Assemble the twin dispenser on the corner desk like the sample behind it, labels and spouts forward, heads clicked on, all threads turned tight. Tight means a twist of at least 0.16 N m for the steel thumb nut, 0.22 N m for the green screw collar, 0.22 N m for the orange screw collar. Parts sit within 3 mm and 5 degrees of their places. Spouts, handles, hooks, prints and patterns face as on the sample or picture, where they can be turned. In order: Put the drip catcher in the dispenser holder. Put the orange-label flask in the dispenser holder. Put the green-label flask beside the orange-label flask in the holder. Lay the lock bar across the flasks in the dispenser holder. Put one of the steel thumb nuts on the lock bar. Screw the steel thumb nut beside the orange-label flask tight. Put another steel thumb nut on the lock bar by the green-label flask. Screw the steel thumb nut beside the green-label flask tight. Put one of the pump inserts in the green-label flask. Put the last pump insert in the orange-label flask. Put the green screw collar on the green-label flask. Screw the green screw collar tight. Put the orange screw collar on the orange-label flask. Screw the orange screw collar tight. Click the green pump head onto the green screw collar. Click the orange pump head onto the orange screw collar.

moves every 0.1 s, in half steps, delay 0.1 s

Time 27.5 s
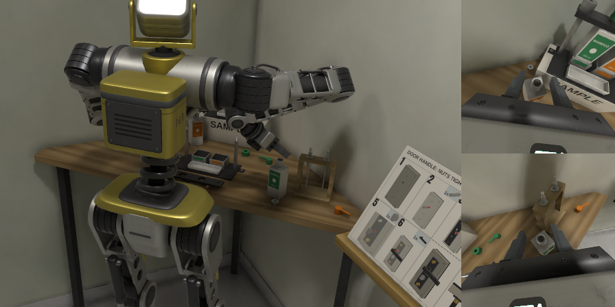C527 R545670601569564533543500410050e573606578 L472677692507557582600500492050e402650619

L501516498
hold
hold
L500498500500500500466
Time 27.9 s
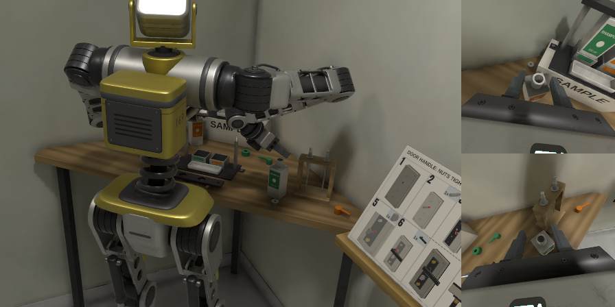C527 R545670601569564533543500410050e573606578 L472680692507557582600500492050e402651618

L500500500
hold
hold
hold
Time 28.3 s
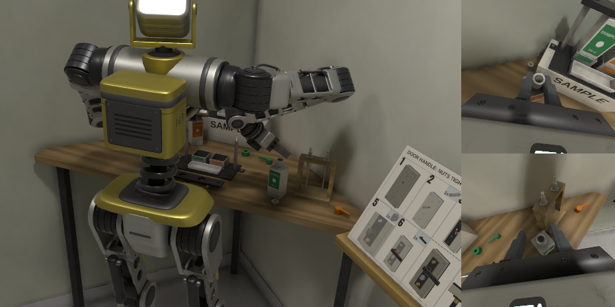C527 R545670601569564533543500410050e573606578 L472680692507557582600500492022e402651618

hold
L500488500500502500500
L503472499500504500500
L510460489500514500500
L518460474500524500500
L529464454500532500500
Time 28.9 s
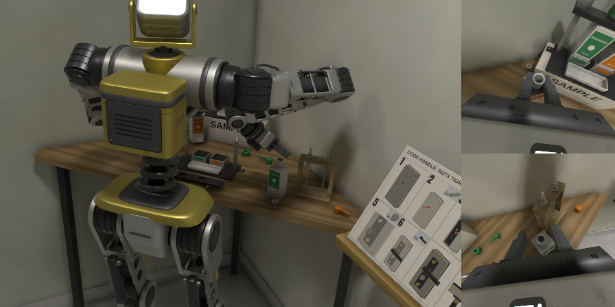C527 R545670601569564533543500410050e573606578 L473675691511557581599500487022e400649619

L539470435500534500500
L547476419500536500500
L550482409500536500500
L550488404500536500500e495510488
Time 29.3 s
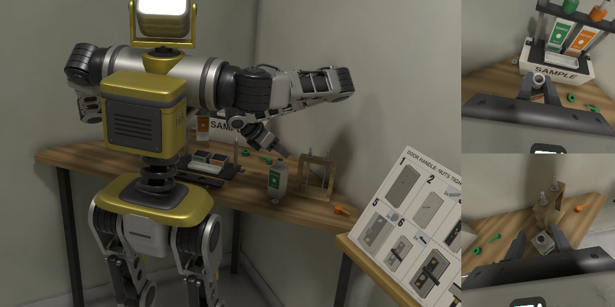C527 R545670601569564533543500410050e573606578 L481669677531557576593500462022e395648619

L550492404500536500500
L550500409501534498500
L544504417501532498500
L534506436500524500500
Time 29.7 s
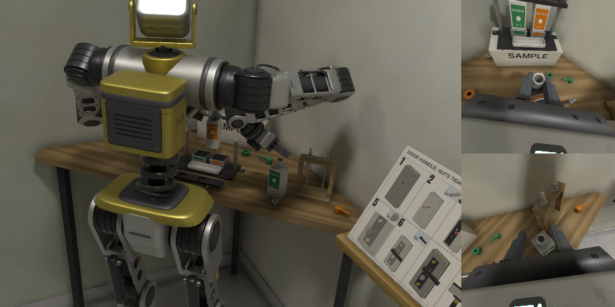C527 R545670601569564533543500410050e573606578 L492667657550557565579500439022e394650617

L522506458500516500500
L511504479500510500500
hold
L500500500
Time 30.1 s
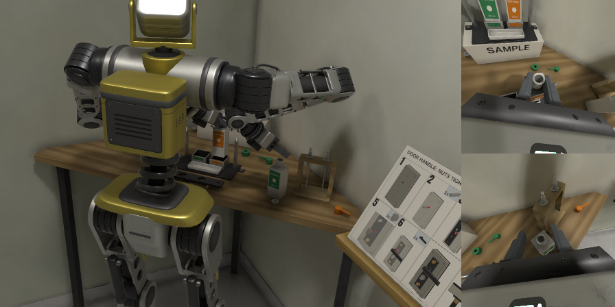C527 R545670601569564533543500410050e573606578 L497668646558557558570500429022e394651616

hold
hold
L499508502
L497516501
L498520499
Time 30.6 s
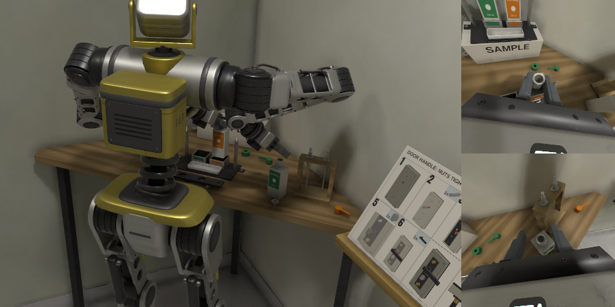C527 R545670601569564533543500410050e573606578 L497669647559557558570500429022e394651616

L498524499
L500530500
L500532500
L500528500
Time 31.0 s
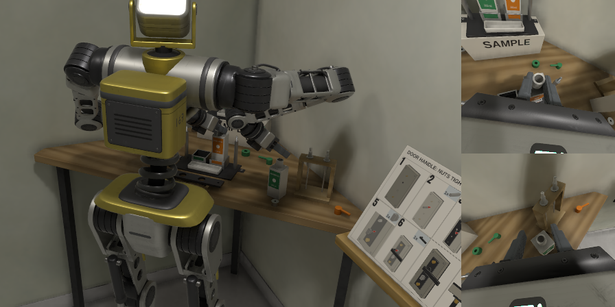C527 R545670601569564533543500410050e573606578 L497675646558557558570500429022e393652614

L500520500498500499516
L500510500
L498504499
hold
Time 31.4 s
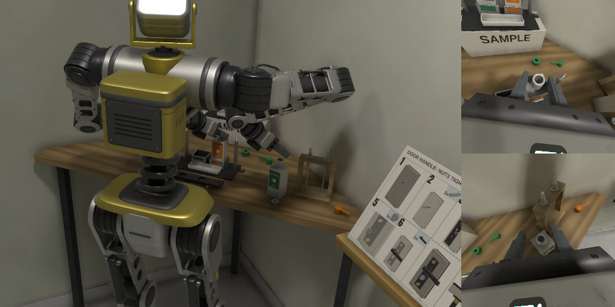C527 R545670601569564533543500410050e573606578 L497679647559557557570499429038e393653613

hold
hold
R500516500
R498530499
R498534499
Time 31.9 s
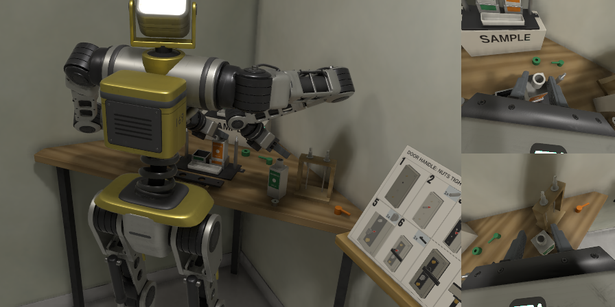C527 R545671601569564533543500410050e572607578 L497679646559557557570499429038e393653613

R500534500
R501532498
R501526498
R500514500
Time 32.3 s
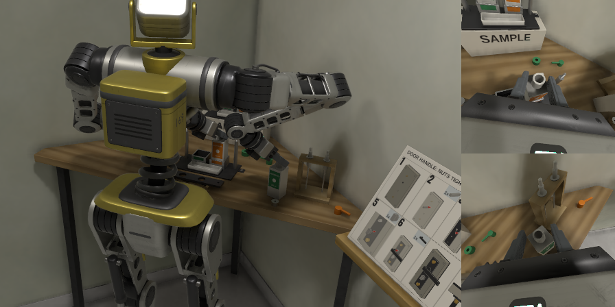C527 R545679601570564532543500409050e571611579 L497679646559557557570499429038e393653613

hold
hold
R500500500500500500466
hold
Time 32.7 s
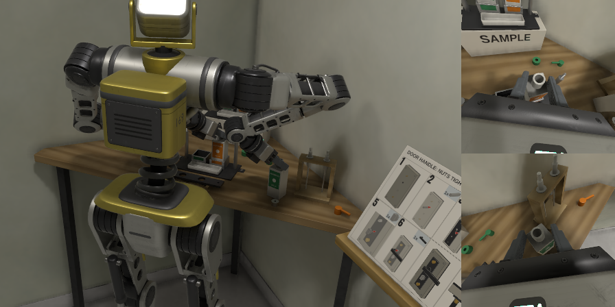C527 R545680601569564533543500410050e571612579 L497679646559557557570499429038e393653613

R500502500
hold
hold
hold
L500484500
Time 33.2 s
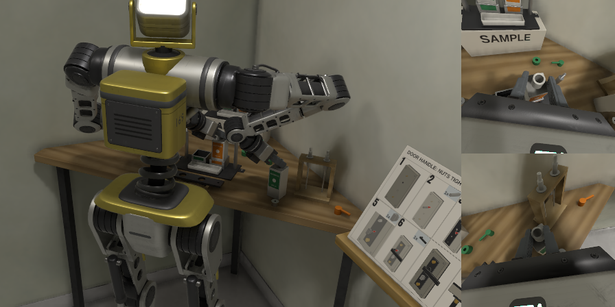C527 R545680601570564533543500410022e570612579 L497679646559557557570499429038e393653613

L497466501500496500500
L485460508500488500500
R500498500 L470460514500480500522
R499486502 L445458523499474502500e484498496
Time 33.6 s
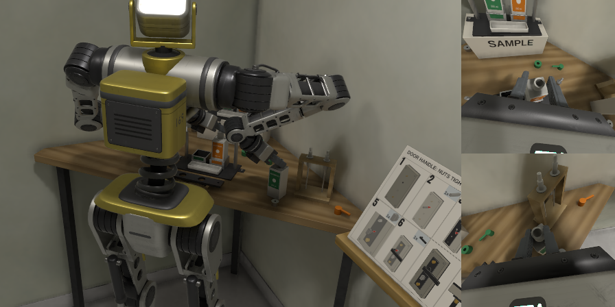C527 R544680601570564533543500410022e570612579 L495672647555557561574499433038e393652614

R494470503502498501500 L422454529499472502500e467492498
R471460507500494500500e487482520 L408454533499474502500e453482503
R445460514500490500500e463480548 L404456535499474502500e449478502
R423464522500490500500e429474574 L404458535497474501500
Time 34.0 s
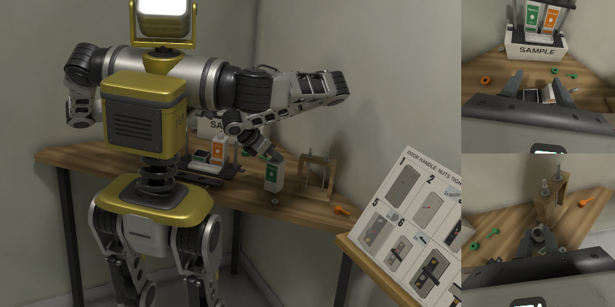C527 R540674602568564535545500411022e570610580 L477662653542558570586500449060e386650614

R410472529500490500500e409468583 L405458534497476501500
R404480533500490500500e399472576 L405458534499476502500
R403484535500492500500e393466566 L405458534499474502500
R404488535500492500500e389452557 L405456534500474500500
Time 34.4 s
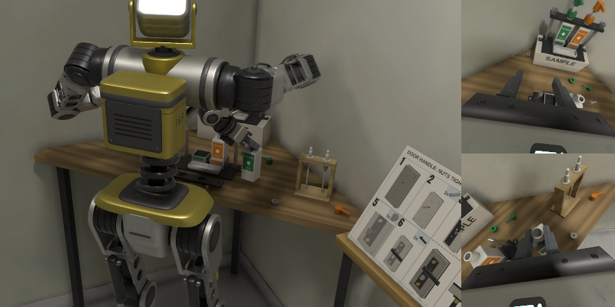C527 R520669608565564540552500415022e552604597 L456653661527560575594500466060e374644614

R406490541500492500500e385444541 L405456534500474500500
R407492544500492500500e390452528 L406454532497472501500
R409494549500492500500e407472517 L407454530497472501500
R412496555500492500500e427494509 L410454529497474501500
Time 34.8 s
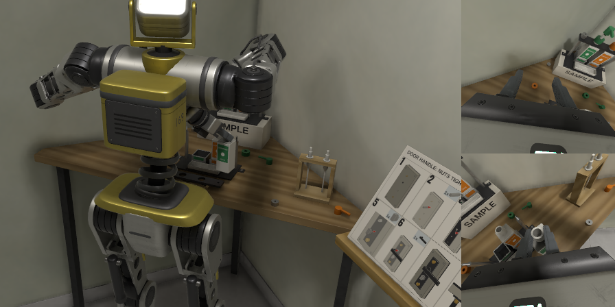C527 R500667617563564543557499418022e527593606 L436643668512561579599499486060e363635613

R417496563502490501500e436502505 L417456529499474502500
R427500570502490501500e447508502 L434466522500480500500
R439504581502490501500e462516500 L453476516500486500500
R461506590500490500500e478516500 L476488508
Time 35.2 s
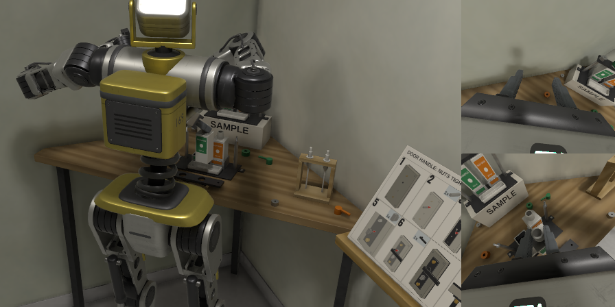C527 R483666632561564547561500421022e512593607 L419635673499561579600499502060e356626611

R485508594500490500500
R505510580500490500500
R516508560e515512501 L500502500500498500500
R514504533502496501500e516514499 L500500500
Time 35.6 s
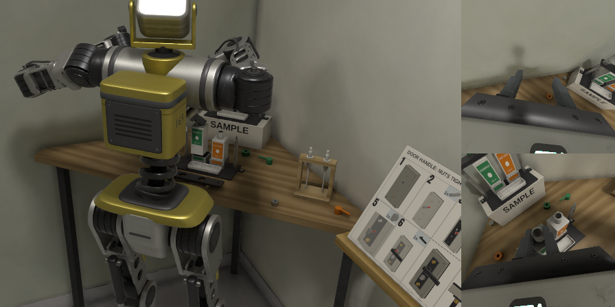C527 R480668649558564551566499425022e508596607 L417634674497561579600500504060e355625611

Re509504500 L502500501500500500500
hold
hold
R502508501
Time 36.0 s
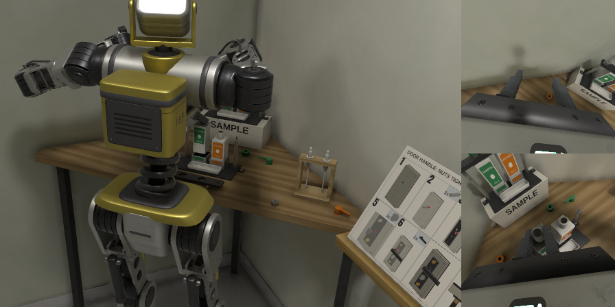C527 R481668652557564552567500426022e510597607 L418634674496561579600500505060e355625610

R502514501499502497500e498522499
R500520500e501530498
R500524500e501530498
R502530501e499528497
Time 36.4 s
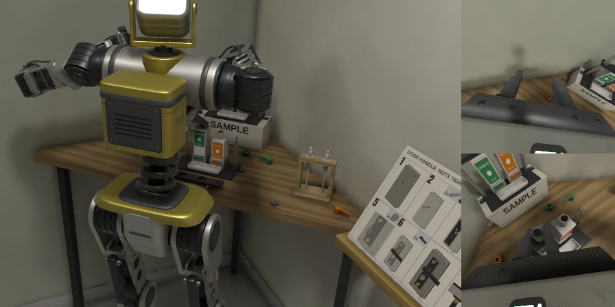C527 R481672652558564551567499426022e510601607 L417634674496561579600500505060e355625611

R500532500e505534496
R501528498e505534496
R501520498500500500516e502526496
R500510500
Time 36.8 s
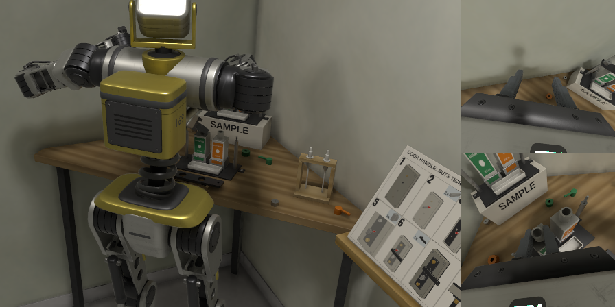C527 R481678652558564551567499426025e511609606 L418634674496561579600500505060e355626611

R500506500
hold
hold
hold
R500482500499500502500
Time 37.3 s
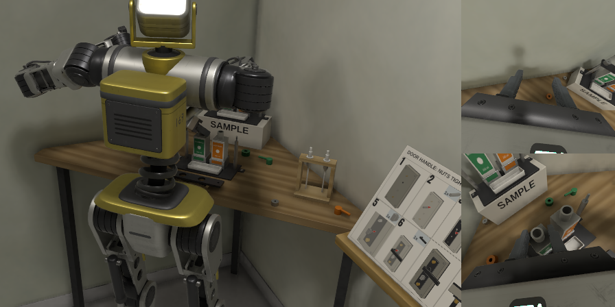C527 R481679652558564551567499426038e511610606 L418634674496561579600500505060e355625611

R501464498498502504500
R507456488494508508500 L508510497496498495500
R515458476488514514510 L516522495492496489500
R530468457484516521500 L527536492487492482500
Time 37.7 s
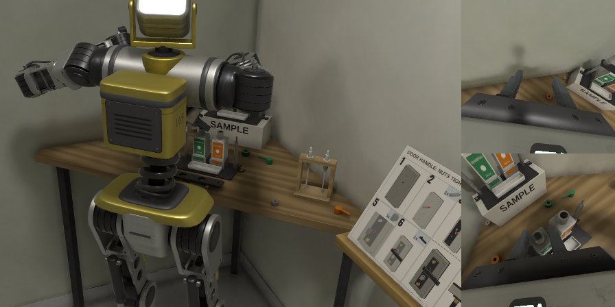C527 R481674652557566550566500425038e514606607 L418634674497562579600499505060e355626611

R543480439483518523500 L538548488483490477500
R555496425483518523500 L545554483481488476500
R561512419485518524500 L547556480479486475508
R564524416486518522500 L547556475478486477500
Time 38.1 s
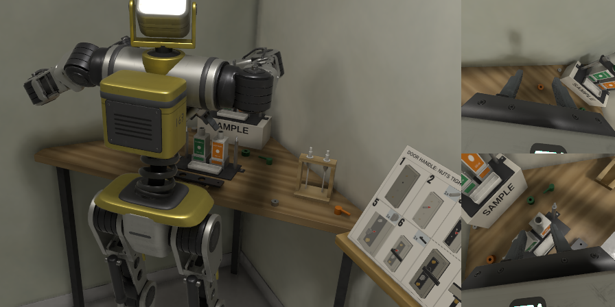C527 R489668641551579535556500417048e530604605 L425643672502570571598486512060e361633612

R564530418487516520500e594514459 L549554472477486479500
R563536420487516520500e591516451 L550554470475484478500
R563538423489516521500e590516441 L552554466475482478500
R564540425490514519500 L551552464476482481500
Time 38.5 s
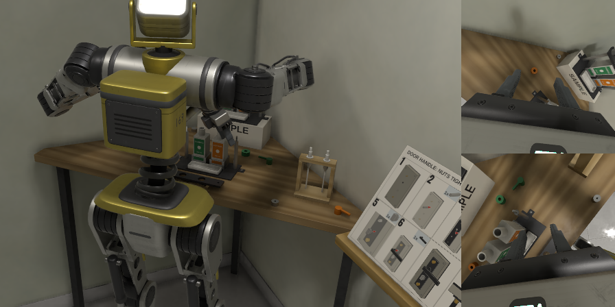C527 R504674621539590519544500410048e551607596 L436656665508581558591471528068e370642613

R564542430492514520500 L551550459476482485500
R563546432492516520500 L552550457476480485500e554544488
R565546433492514520500 L551550455473478486500
R566548435492514523500 L549548449474478489500
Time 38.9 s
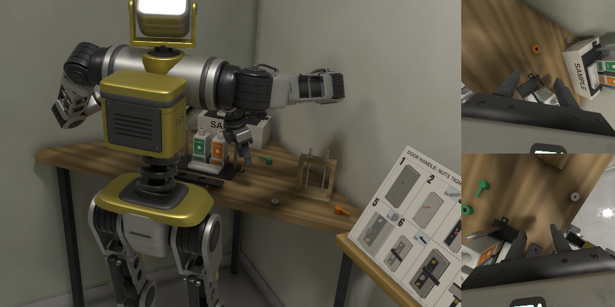C527 R518684606525596509534500406048e570610580 L448668657512589543582466547068e381651610

R564548439492516523500 L550548445475478491500
R563546441493514521500 L548546444474476493500
R559544448496514520500 L544546442475476496500
R548534460498512517500 L543544439477474497500
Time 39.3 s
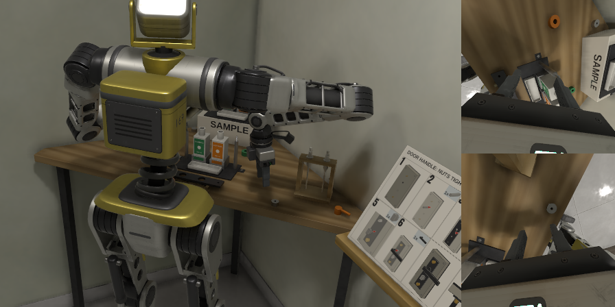C527 R532694592509600502524500403048e583611555 L459678645513595527569472566068e392658606

R535524473498508512500 L541542436476472499500
R518512487 L537540434478472502500
L533540434479472505500
L528538434482474509500e546520456
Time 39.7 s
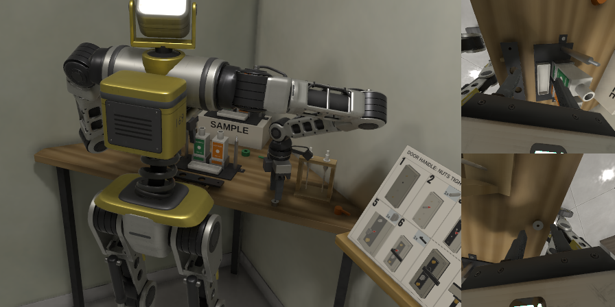C527 R540700586500600500517500401048e587610542 L467686633510599514555483581068e402664599

L524534438484474509500
R500500500 L517526450489478508500
L509518466493484505500e513504489
L504508484496492503500e504500502
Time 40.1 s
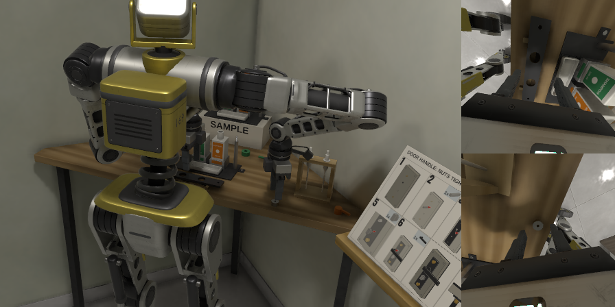C527 R540700586500600500517500402048e587610542 L473695618502600502537498593068e411667591

L502502496499498502500e501498503
hold
hold
L499514502
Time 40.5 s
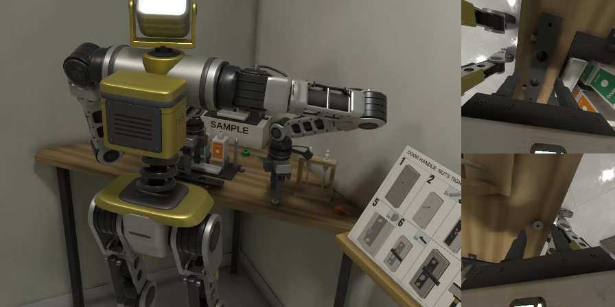C527 R540699586500600500517500402048e587610542 L474696616500600500533500594068e411667591

L497526501500502500500
L497532501
L499532502
L500530500
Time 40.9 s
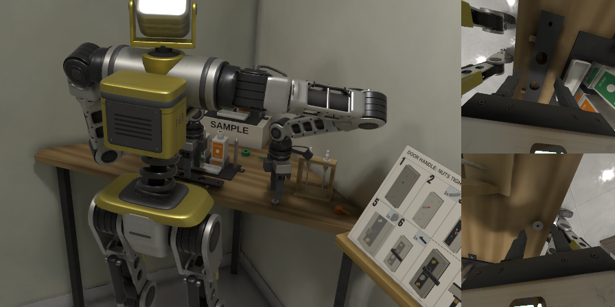C527 R540700585500600500517500402048e587610543 L474700616500600500534500594068e410668590

L498524499
L498514499
L500504500
hold
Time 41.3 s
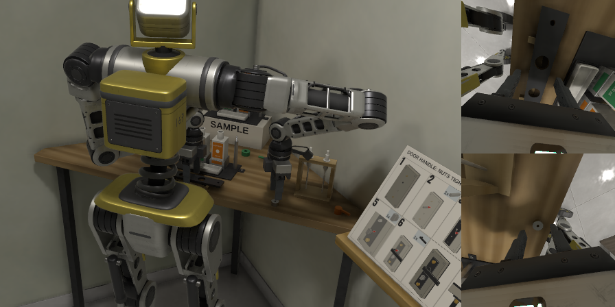C527 R540700585500600500517500402048e587610543 L473706616500600500534500594068e409668589

L502498501498500499460
L502500501498500499460
L500502500500500500460
L500502500500500500463
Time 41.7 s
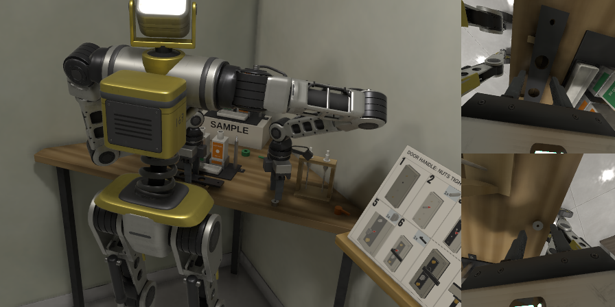C527 R540700586500600500517500402048e587610543 L473706616500600499534500594037e409668589

hold
hold
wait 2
L500482500
L502458501
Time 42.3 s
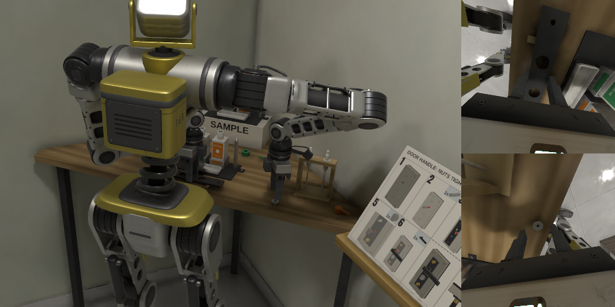C527 R540700585500600500517500402048e587610543 L473705616500600499534501594037e409668589

L510432512e519488533
L516414525e510460593
L524410535e506434630
L529416547e515422621
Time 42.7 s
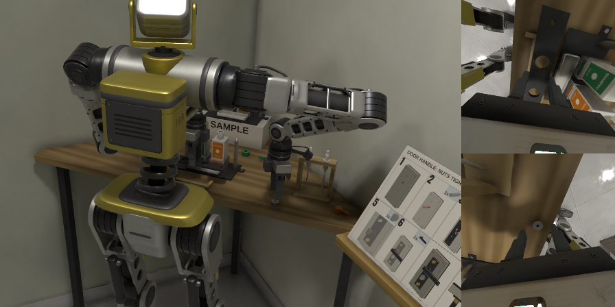C527 R540700585500600500517500402048e587610543 L476690620500600500534500594037e411664599

L536424555e526418600
L540434566e528414585
L538454579e523414573
L532472585e516418560
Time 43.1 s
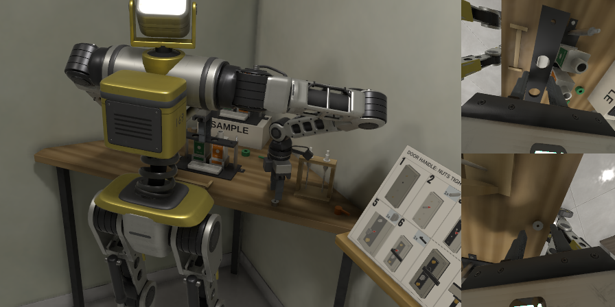C527 R540699586500600500517500402048e587610543 L484675633500600499534501594037e416646622

L519490576e508438540
L508502558e503466520
L502504530
L502500510
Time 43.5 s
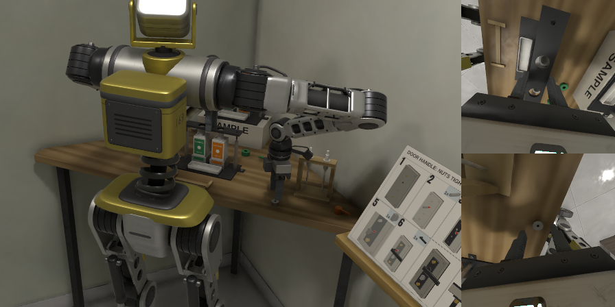C527 R540700586500600500517500402048e587610543 L487674647500600499534501594037e418633631

hold
L500500500
hold
L500504500
L500508500
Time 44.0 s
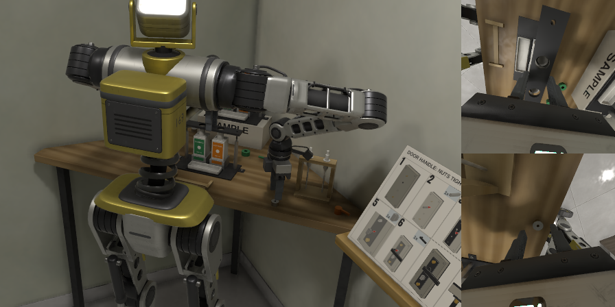C527 R540700586500600500517500402048e587610542 L487674648500600499534500594037e419633631

L498510499
L500510500
L500510500
L501512498
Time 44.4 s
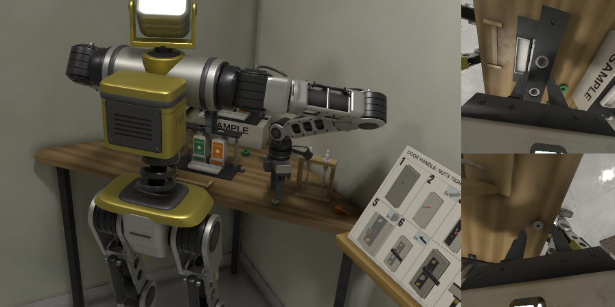C527 R540700586500600500517500402048e587610542 L487676648500600499534500594037e418634631

L501512498
L500510500
L500510500
L500510500
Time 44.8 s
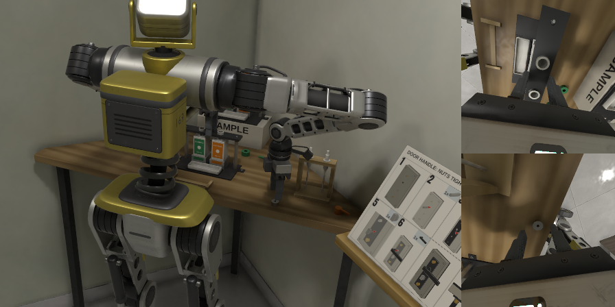C527 R540700586500600500517500402048e587610542 L487679648500600499534500594037e418635630

L500510500
L500510500
hold
hold
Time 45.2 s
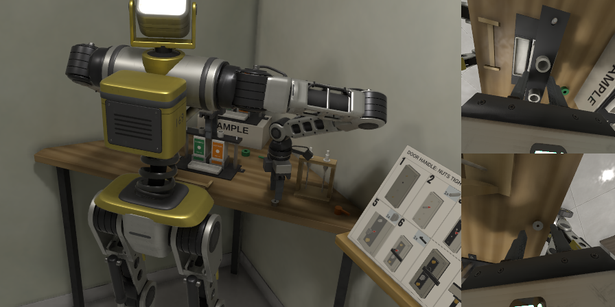C527 R540699585500600500517500402048e587610542 L487681648500600499534500594037e418635630

R500520500 L500504500500500500517
R500538500 L500502500
R500542500
R500534500e494510520
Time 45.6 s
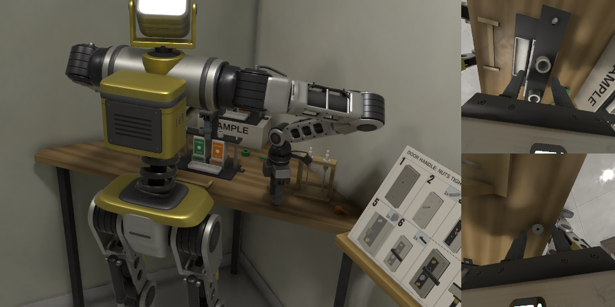C527 R540705586500600500517500402048e586612544 L487681648500600499534500594054e418636630

R500520500e497502514
R499506502500500500500e497504505
hold
R501500498500500500460
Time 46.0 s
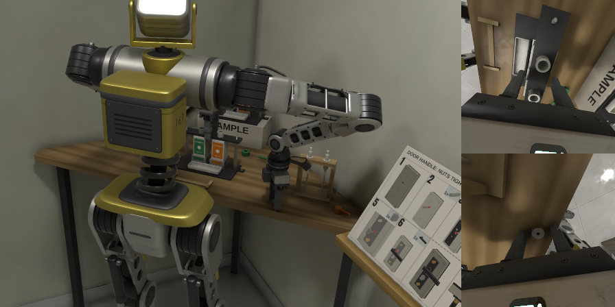C527 R540708586500600500517500402048e585613547 L488681648500600499534500594054e418636630

R502500501500500500460
R500502500500500500460
R500502500500500500490
R500502500500500500490
R500502500500500500490
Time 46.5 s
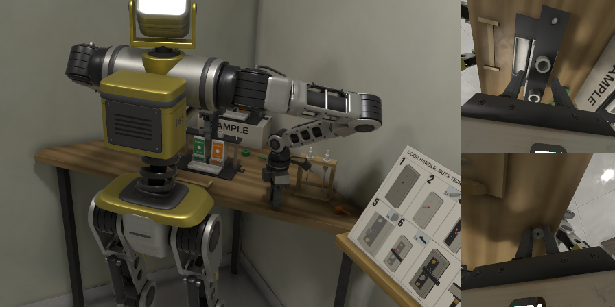C527 R540709586500600500518500402022e585613546 L487681648500600500534500594054e418636630

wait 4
L500486500500502500500
L498470499499504502500
L495466504503514506500
R500498500 L494472508505524512500
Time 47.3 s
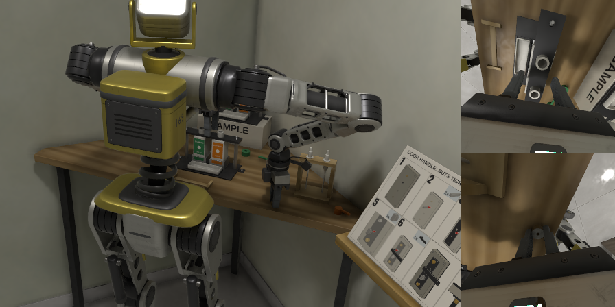C527 R540709586500600500518500402022e585613546 L487677648499600500537501593054e418634630

R500486500 L491474513508528515500e509456521
R498470504500496500500 L484476521509532516478e504452522
R492458516500486500500 L478482529509532516500e499464515
R482454534500476500500 L476488533510532515500
